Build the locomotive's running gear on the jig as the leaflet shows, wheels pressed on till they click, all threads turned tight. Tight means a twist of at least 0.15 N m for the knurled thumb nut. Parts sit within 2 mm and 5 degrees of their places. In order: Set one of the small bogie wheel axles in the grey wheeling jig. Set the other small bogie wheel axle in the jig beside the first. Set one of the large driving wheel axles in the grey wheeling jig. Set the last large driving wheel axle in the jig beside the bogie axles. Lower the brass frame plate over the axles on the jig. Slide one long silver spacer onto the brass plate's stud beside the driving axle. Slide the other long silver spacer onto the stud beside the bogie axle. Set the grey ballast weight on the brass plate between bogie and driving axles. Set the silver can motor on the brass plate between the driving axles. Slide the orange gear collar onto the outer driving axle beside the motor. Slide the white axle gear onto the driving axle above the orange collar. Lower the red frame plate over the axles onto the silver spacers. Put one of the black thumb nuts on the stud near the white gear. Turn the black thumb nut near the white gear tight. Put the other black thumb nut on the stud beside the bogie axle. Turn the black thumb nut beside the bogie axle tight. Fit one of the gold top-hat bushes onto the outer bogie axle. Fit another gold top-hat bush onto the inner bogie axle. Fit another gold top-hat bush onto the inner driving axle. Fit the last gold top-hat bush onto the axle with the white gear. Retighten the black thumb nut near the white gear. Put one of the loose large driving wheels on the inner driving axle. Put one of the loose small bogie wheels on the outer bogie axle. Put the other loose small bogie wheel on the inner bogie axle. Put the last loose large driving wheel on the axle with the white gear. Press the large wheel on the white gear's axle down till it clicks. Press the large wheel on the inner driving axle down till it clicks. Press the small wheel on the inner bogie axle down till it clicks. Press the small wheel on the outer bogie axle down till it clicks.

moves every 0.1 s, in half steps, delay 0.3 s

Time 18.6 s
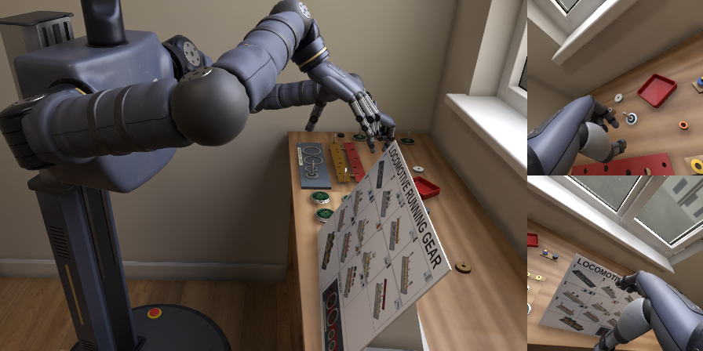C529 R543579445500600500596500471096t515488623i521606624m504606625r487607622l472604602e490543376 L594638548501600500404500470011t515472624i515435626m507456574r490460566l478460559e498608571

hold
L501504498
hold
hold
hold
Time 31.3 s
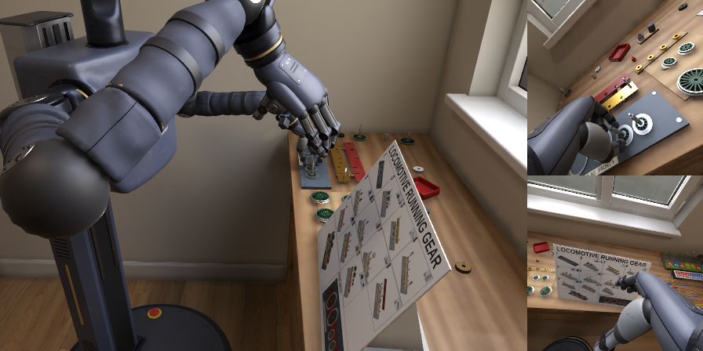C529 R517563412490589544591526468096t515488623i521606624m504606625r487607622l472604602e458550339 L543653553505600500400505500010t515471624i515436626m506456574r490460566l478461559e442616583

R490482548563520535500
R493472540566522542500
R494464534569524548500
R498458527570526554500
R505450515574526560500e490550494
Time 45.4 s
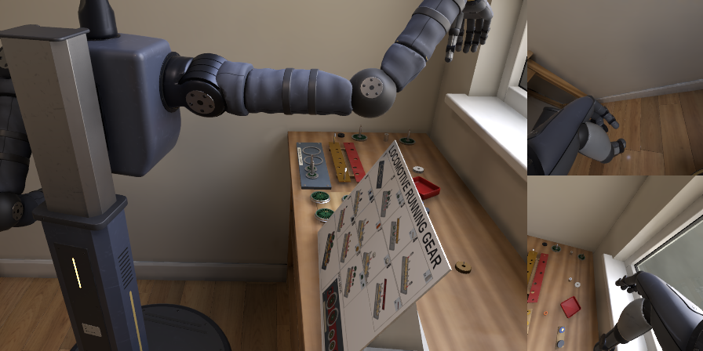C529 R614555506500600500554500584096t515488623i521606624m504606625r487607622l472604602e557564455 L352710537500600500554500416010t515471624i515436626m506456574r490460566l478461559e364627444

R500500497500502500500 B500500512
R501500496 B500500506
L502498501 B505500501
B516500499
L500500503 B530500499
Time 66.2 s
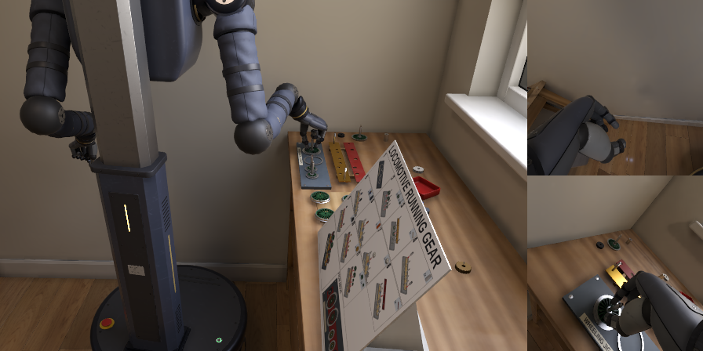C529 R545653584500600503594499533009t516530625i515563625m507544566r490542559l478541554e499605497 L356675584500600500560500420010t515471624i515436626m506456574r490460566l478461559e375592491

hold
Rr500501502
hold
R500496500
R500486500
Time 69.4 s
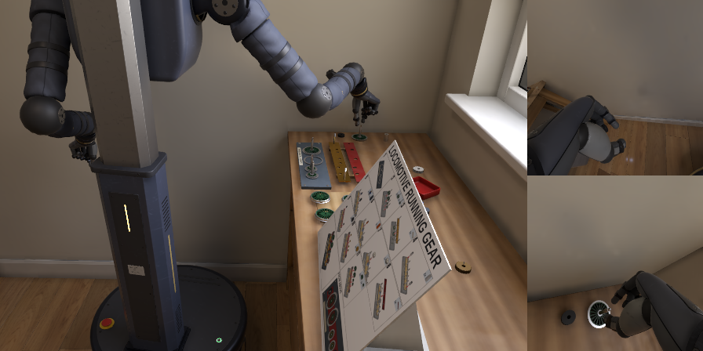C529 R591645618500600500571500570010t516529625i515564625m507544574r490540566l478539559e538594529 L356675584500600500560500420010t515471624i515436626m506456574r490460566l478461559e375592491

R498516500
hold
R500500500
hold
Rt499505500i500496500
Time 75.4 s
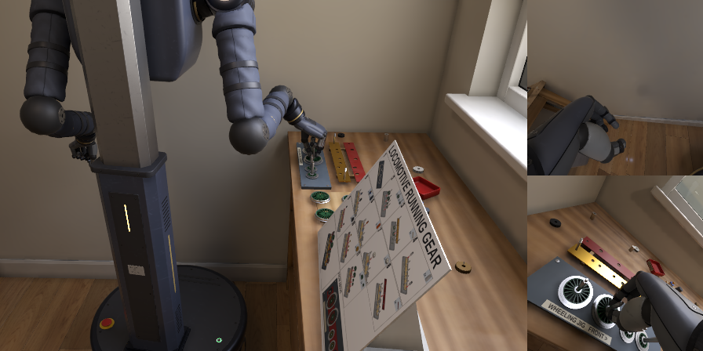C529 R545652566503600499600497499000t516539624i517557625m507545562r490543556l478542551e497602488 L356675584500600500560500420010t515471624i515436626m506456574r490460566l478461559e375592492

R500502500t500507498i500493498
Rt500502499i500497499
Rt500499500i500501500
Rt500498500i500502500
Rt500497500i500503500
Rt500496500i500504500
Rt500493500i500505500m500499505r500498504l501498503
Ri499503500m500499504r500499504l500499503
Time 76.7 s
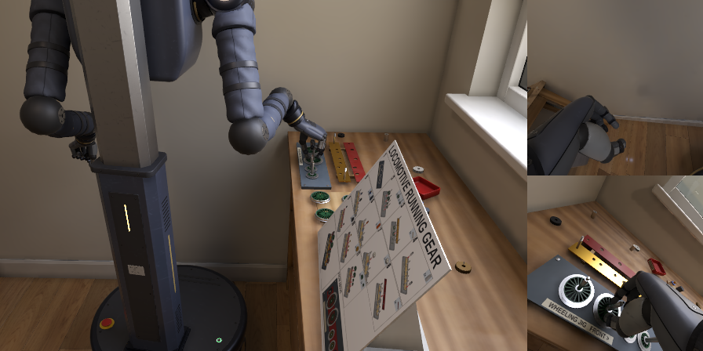C529 R545653566503600499600497499009t516530624i515564625m507543567r490541561l478540554e496602489 L356675584500600500560500420010t515471624i515436626m506456574r490460566l478461559e375592492

Rm500500502r500500502
Rm500500502l501500502
R500496500m500500502
R500482500m500501502
R500464500
R500442500e513498499
R500428500e518498500
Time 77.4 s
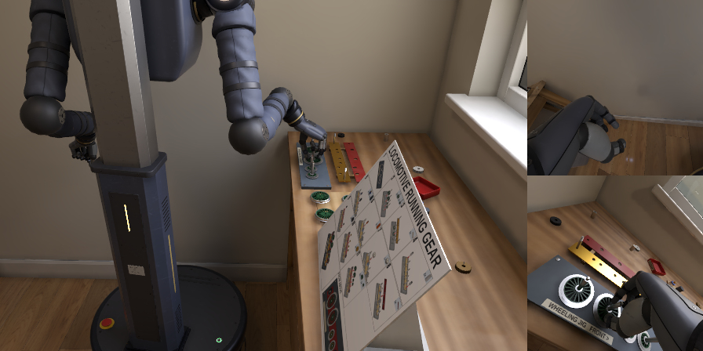C529 R545653566503600499600497499009t515529624i515565625m506543573r490540566l479539559e496602489 L356675584500600500560500420010t515471624i515436626m506456574r490460566l478461559e375592491

R500442500e514498503
R500466500e507500504
R500484500e503500503
Re501500502
hold
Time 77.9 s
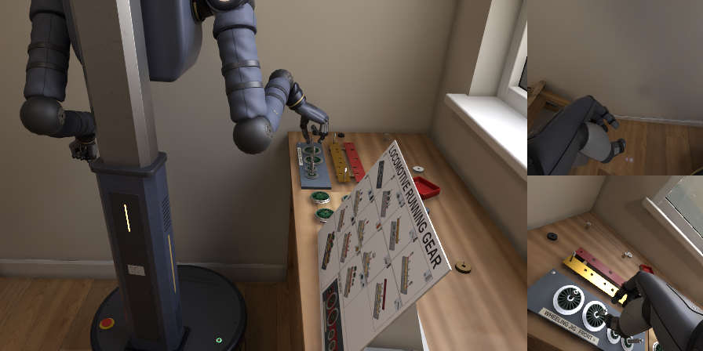C529 R545639566504600499600496499010t515529624i515565625m506544575r490540566l479540559e499601488 L356675584500600500560500420010t515471624i515436626m506456574r490460566l478461559e375592491

hold
Rt500499500i500502500
Rt500490502i499512502
Rt500476502i499527502
Rt500466499i500534498
Rt500470497i501526496
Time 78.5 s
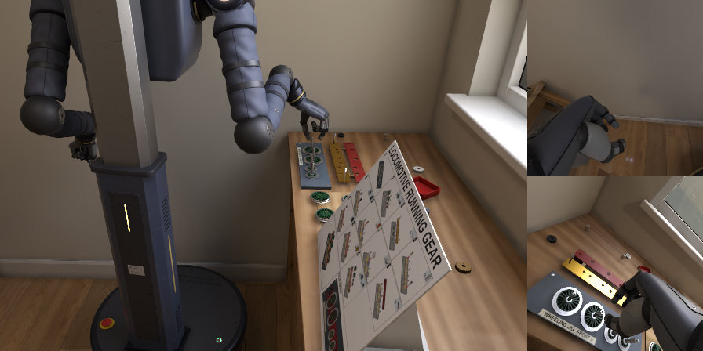C529 R545637566503600499600497499010t515529624i515565625m506544575r490540566l479540559e500601489 L356675584500600500560500420010t515471624i515436626m506456574r490460566l478461559e375592492

hold
Rt500492498i500507498
hold
hold
R510500500t500508501i500492501
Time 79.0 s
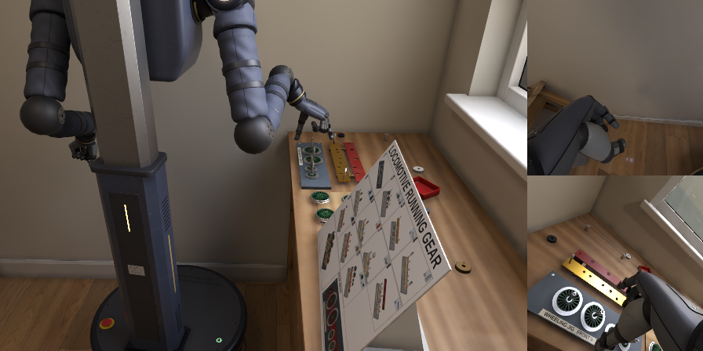C529 R545637566503600499600497499068t515490624i515603625m506544575r490540566l479540559e500601489 L356675584500600500560500420010t515471624i515436626m506456574r490460566l478461559e375592492

R524502502t500511501i500489501
R542504506500500502500t500513501i500488501
R558506508501500504500t500511497i500487491
R566506508t500511490i500487486e539498516
R562506507501500502500t501512483i501489484e538496513
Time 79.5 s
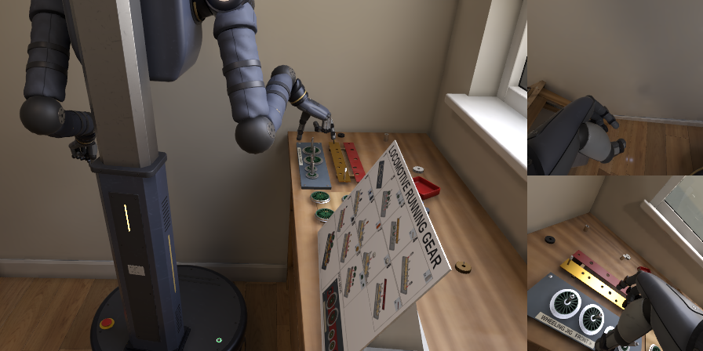C529 R547637567503600499600497499060t515495624i515597625m506544575r490540566l479540559e501601489 L356675584500600500560500420010t515471624i515436626m506456574r490460566l478461559e375592492

R546506505t500509486i500497492e526496512
R526508502t500505492i501497496
R510506500500500500500t500504497i501497499
Rt500501501i500498499m500500499
Rt500502500i500499500
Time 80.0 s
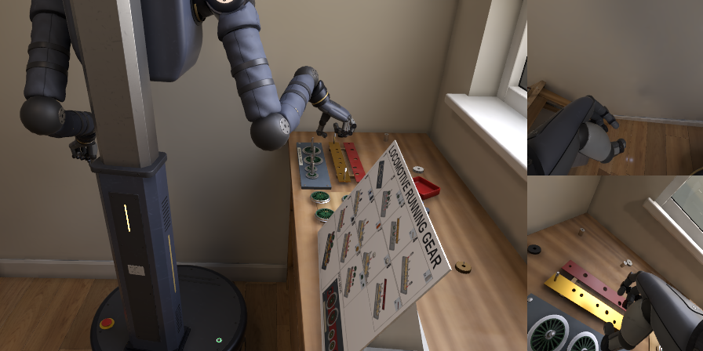C529 R563639568500600500600500499031t516515609i516578609m506544575r490540566l479540559e509601493 L356675584500600500560500420010t515471624i515436626m506456574r490460566l478461559e375592491

hold
R500502500
R504512501m500500501
R506524501
R505542503
R504556501
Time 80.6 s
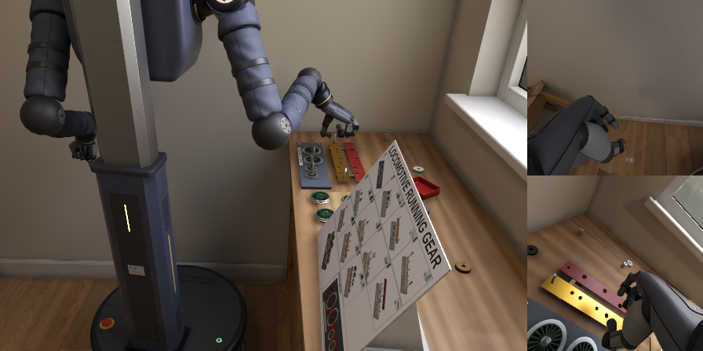C529 R564640568500600500600500499026t516519607i516576608m506544574r490540566l479540559e510601493 L356675584500600500560500420010t515471624i515436626m506456574r490460566l478461559e375592491

R500562500
R498562500e491506504
R500548500e497504503
R500532500e497502503
R500516500
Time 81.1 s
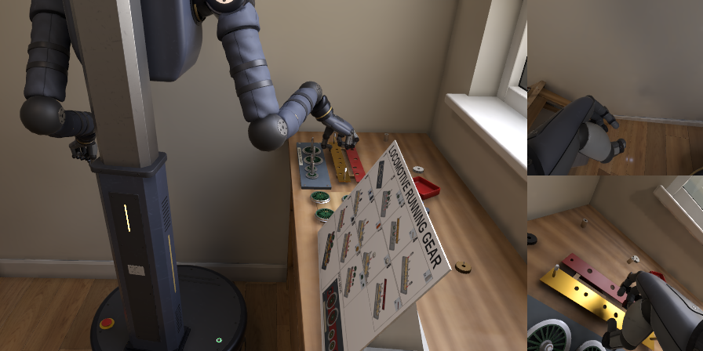C529 R565652569500600500600500499026t516519607i516576608m506544575r490540566l479540559e507602495 L356675584500600500560500420010t515471624i515436626m506456574r490460566l478461559e375592491

hold
hold
Rt501504500i501496500
Ri501495500
Ri501495500
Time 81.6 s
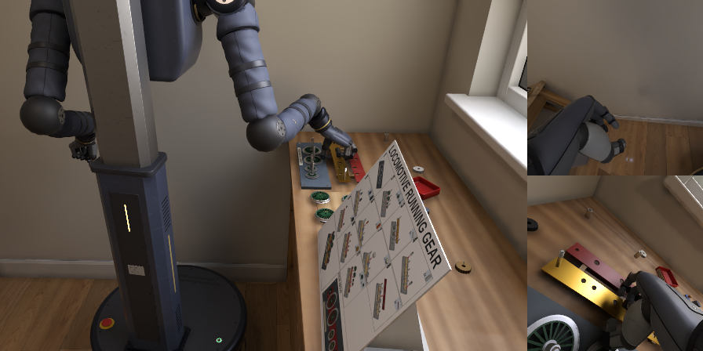C529 R565660569500600500600500499026t516519607i516576608m506544575r490540566l479540559e506603495 L356675584500600500560500420010t515471624i515436626m506456574r490460566l478461559e375592491

Ri499500500
Rt500501500
Rt500503500
hold
Rt500503500
hold
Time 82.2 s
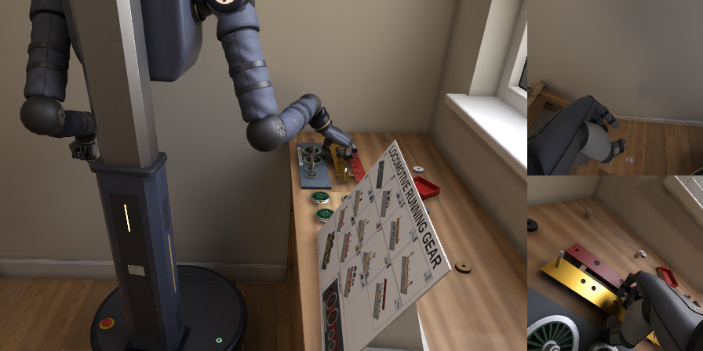C529 R565660569500600500600500499020t517523607i516573608m506544575r490540566l479540559e507603495 L356675584500600500560500420010t515471624i515436626m506456574r490460566l478461559e375592491

Rt500502500
hold
Rt500499499i500497499m500500499
Rt500500499i501495499m500500498r500500499l500500499
Rt500501499m500500497r500500498
Ri501495499l500500498
Rt500503499m500500498r500500498
Rt501504498i501494498m500500498r500500498l501500498
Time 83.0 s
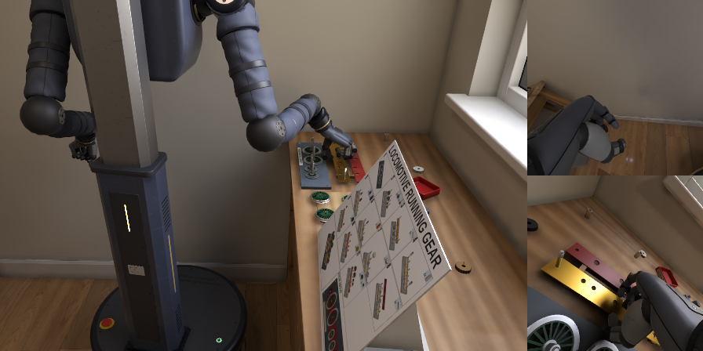C529 R565660569500600500600500499017t517526606i517573608m506544574r490540566l479540559e506603495 L356675584500600500560500420010t515471624i515436626m506456574r490460566l478461559e375592491

Rt501505498i501493498
Rm500500498r500501498
Rt500506498i501492498
Rt500507498i501492497l500500499
Ri501491497m500500499r500500499
Rt500508497i501490497
hold
Rt501510497i502489496m500500499r500501499l500501499
hold
Rt501511496i502488495m500500499
hold
Rt501512496i502487495m500500499r500500499l500500499
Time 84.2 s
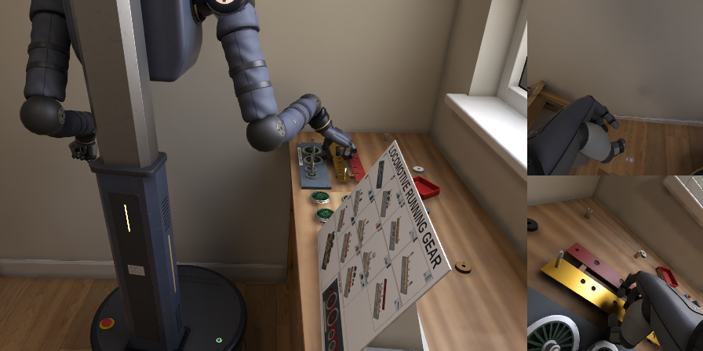C529 R565660569500600500600500499017t517526606i517573608m506544567r490542560l478541554e506603495 L356675584500600500560500420010t515471624i515436626m506456574r490460566l478461559e375592491

hold
Rt501513495i502485494m500500499r500500498
hold
R500496500t502514494i503484493m500500499l501500499
R500492500
R500486500500502500500t501516493i503483493m500500499r500501499
R500478500
R500474500t501517492i503483492m500501499l500501499
R500474500
R500476500t501518492i503481491m500500499r500500499
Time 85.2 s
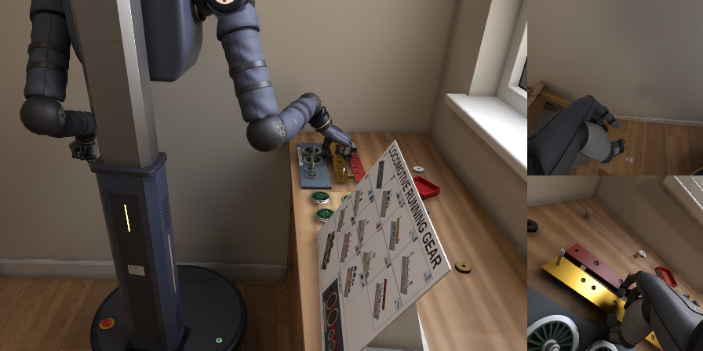C529 R565658569500600500600500499017t518526607i517572608m507544565r490542558l479541553e507603495 L356675584500600500560500420010t515471624i515436626m506456574r490460566l478461559e375592491

R500484500
Rt501519491m500500499
hold
hold
R500486500
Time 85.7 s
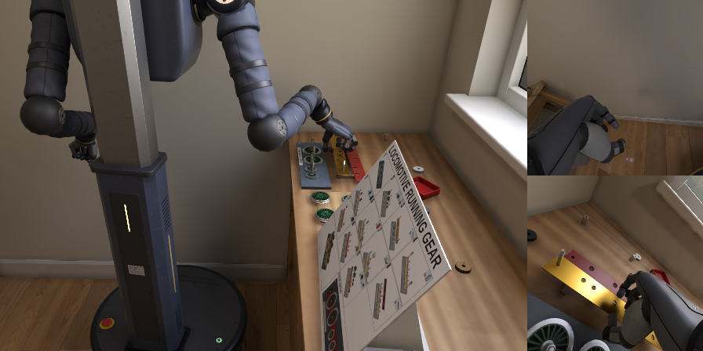C529 R565653569500600500600500498017t518526607i517572608m507545564r490542557l478542552e507602495 L356675584500600500560500420010t515471624i515436626m506456574r490460566l478461559e375592491

R500470500
R500450500
R494434499e516490494
R466438496500498500500e503492486
R438452491500496500500e480496479
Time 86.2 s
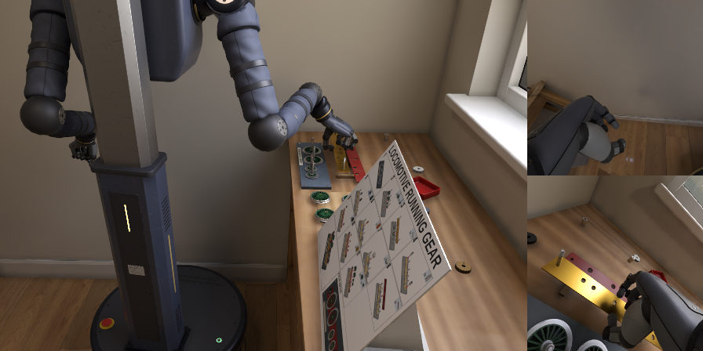C529 R565650569500600500600500498017t518526607i517572608m507545563r490542557l478542552e508602494 L356675584500600500560500420010t515471624i515436626m506456574r490460566l478461559e375592491

R414476488e461498474
R411498487500498502500
R434518491500498502500
R464528496
R486522499500498500500
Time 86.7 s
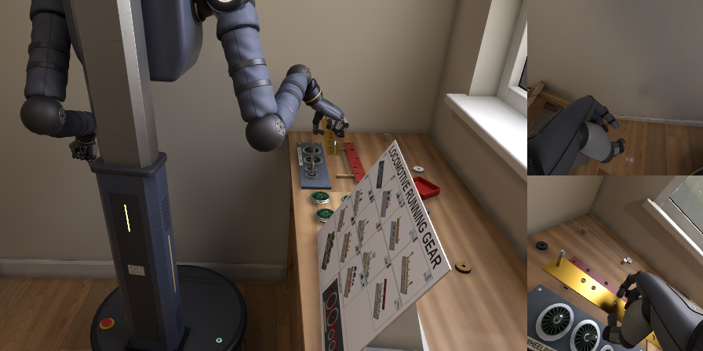C529 R553637567500600500600500500017t518526607i517572608m507545563r490542557l478542552e505601490 L356675584500600500560500420010t515471624i515436626m506456574r490460566l478461559e375592491

R498510500
hold
hold
hold
R500504500
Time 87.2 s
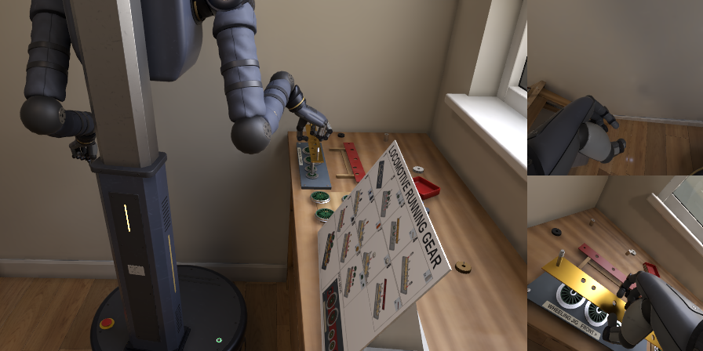C529 R544642566500600500600500502017t518526607i517572608m507545563r490542557l478542552e498600487 L356675584500600500560500420010t515471624i515436626m506456574r490460566l478461559e375592492

R500510500
R500514500
R498514500
hold
R500500500
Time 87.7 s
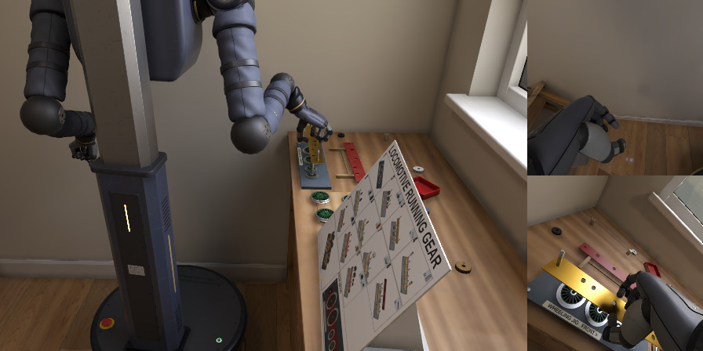C529 R544643566500600500600500502017t518526607i517572608m507545563r490542557l478542552e498600487 L356675584500600500560500420010t515471624i515436626m506456574r490460566l478461559e375592492

hold
hold
hold
R500500500498502500500
R500504500
R500506500
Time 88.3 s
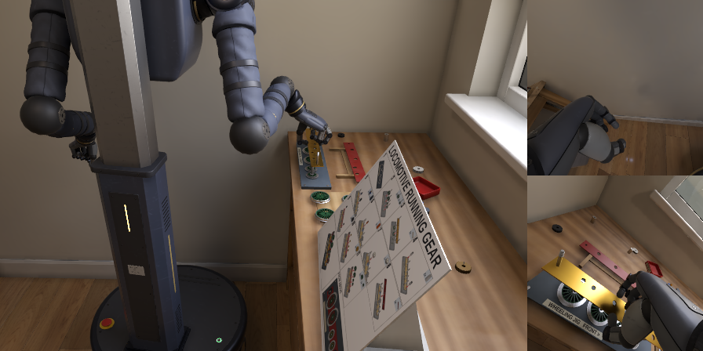C529 R544645566500600500600500502017t518526607i517572608m507545563r490542557l478542552e497601487 L356675584500600500560500420010t515471624i515436626m506456574r490460566l478461559e375592492

R500506500
R498506500
R498508500
R500508500
R500506500
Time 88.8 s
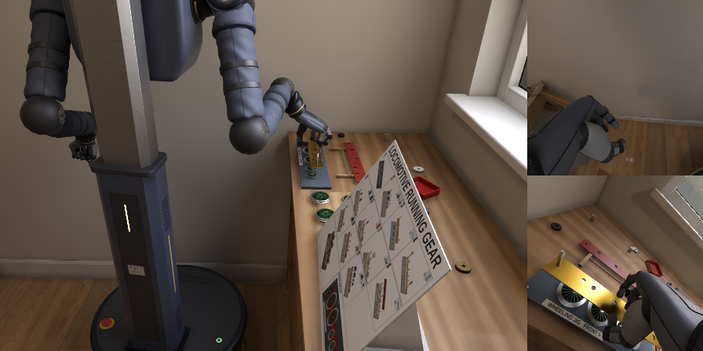C529 R544647566500600499600500501017t518526607i517572608m507545563r490542557l478542552e497601487 L356675584500600500560500420010t515471624i515436626m506456574r490460566l478461559e375592492

R500504500
R500502500
R500500500
hold
hold
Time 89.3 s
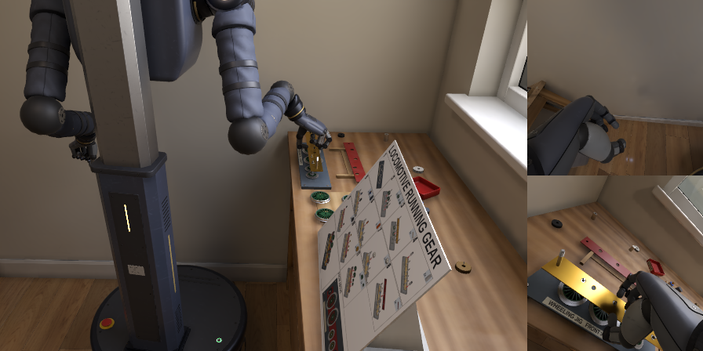C529 R544649566500600499600500501017t518526607i517572608m507545563r490542557l478542552e496601487 L356675584500600500560500420010t515471624i515436626m506456574r490460566l478461559e375592492

R500500500
R500504500e507498498
R498508500
R498510500t500519491i504480490m500500499r499501499l500500499
R500510500
R500508500
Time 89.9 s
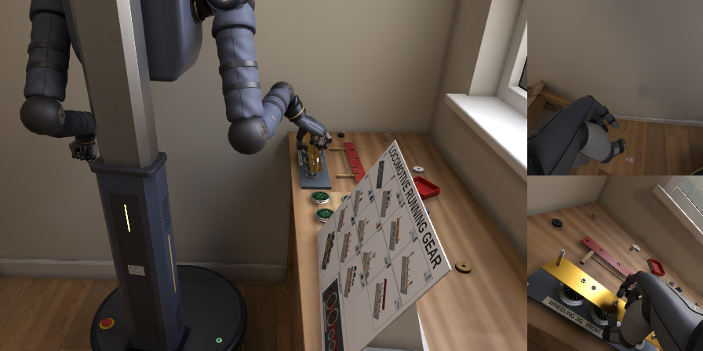C529 R544650566500600499600500501017t518526607i517572608m507545563r490542557l478542552e497601487 L356675584500600500560500420010t515471624i515436626m506456574r490460566l478461559e375592492

R500508500
R500508500
R500508500
R500508500
R500508500
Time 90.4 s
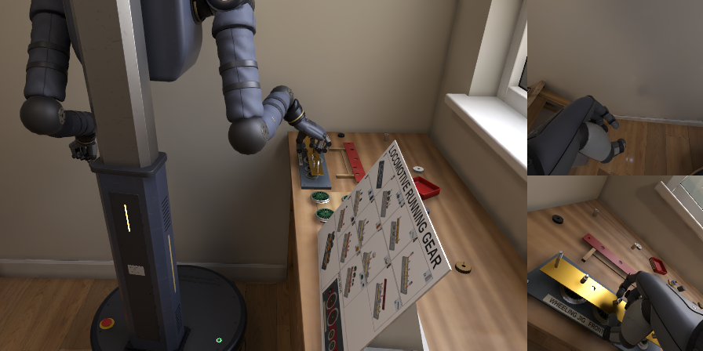C529 R544653566500600499600500501017t517526607i517572608m507545562r490543556l478542551e496601487 L356675584500600500560500420010t515471624i515436626m506456574r490460566l478461559e375592492

R500508500
R500508500
R500508500
R500506500
R500504500
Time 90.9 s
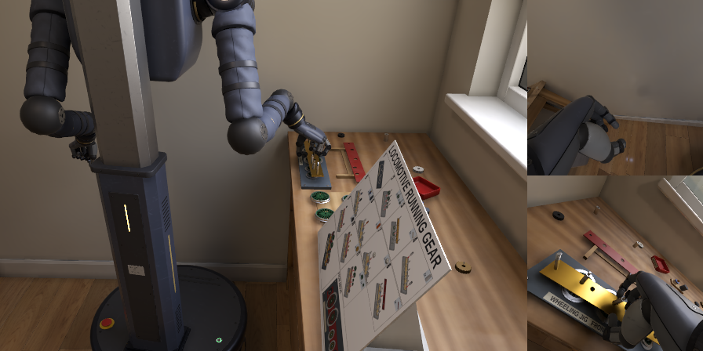C529 R544656566500600499600500501017t517526607i517572608m507545562r490543556l478542551e496601488 L356675584500600500560500420010t515471624i515436626m506456574r490460566l478461559e375592492

R500502500
hold
R500500500
hold
hold
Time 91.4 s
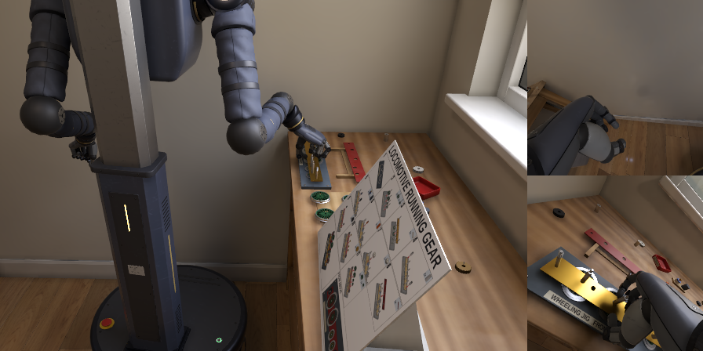C529 R544657566500600499600500501017t517526607i517572608m507545562r490543556l478542551e495602488 L356675584500600500560500420010t515471624i515436626m506456574r490460566l478461559e375592492

R500502500t500510496i502489496
Rt501500500i500499500
Rt500498500i500501500
Rt499497500i499503500
Rt499496500i499505500
Rt499496500i499503500m500500502r500499501l500499501
Rt499496500i500501500m500499506r500500503
Ri500499500m500498507r500499505l500499504
Rm500499507r500499503l501498505
Rm500500506r500498506l501499505
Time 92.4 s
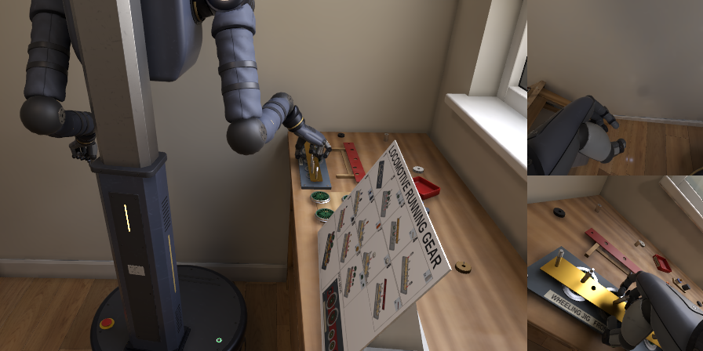C529 R544658566500600499600500501024t517522607i516576608m507545563r490543556l478541551e495602488 L356675584500600500560500420010t515471624i515436626m506456574r490460566l478461559e375592492

hold
Rr500498503l500500503
Rr500500502
R500494500l501500502
R500484500l501500501
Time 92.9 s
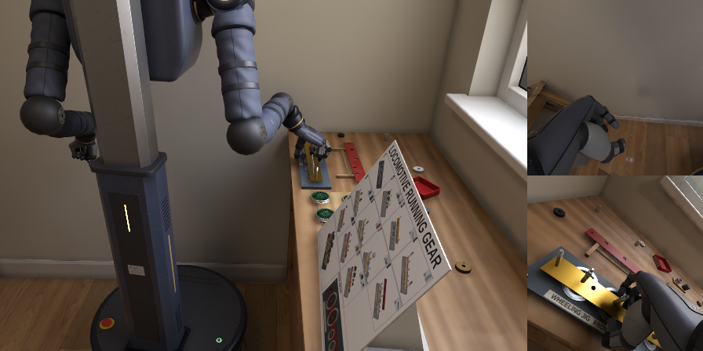C529 R544658566500600499600500501025t516519607i516575608m507543573r490540564l478539557e495602488 L356675584500600500560500420010t515471624i515436626m506456574r490460566l478461559e375592492

R500466500
R500444500e514494495
R500432500e517494496
R500430500e516498500
R500442500
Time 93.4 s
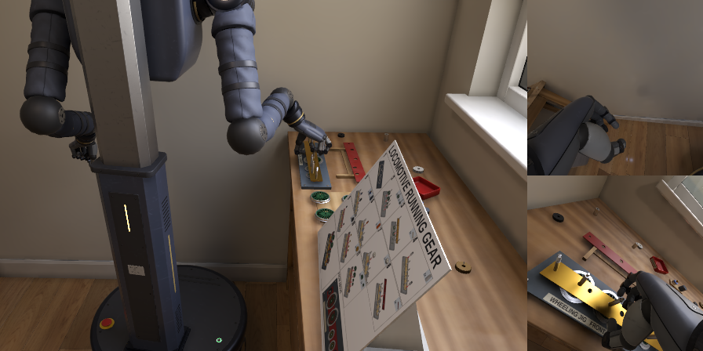C529 R544652566500600499600500501025t516519607i516575608m507543574r490540566l479539560e495601488 L356675584500600500560500420010t515471624i515436626m506456574r490460566l478461559e375592492

R500458500
R500478500
R500492500
hold
hold
